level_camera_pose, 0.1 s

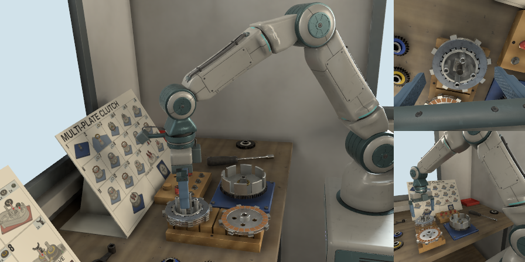R -57 471 848, 0 100 0, -4 0 100, 110. Base. Camera 1402, -2 35 94, 100 6 0
R486618462500600500496500600110 B500500500

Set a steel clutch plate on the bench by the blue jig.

R486619462500600500487500599110
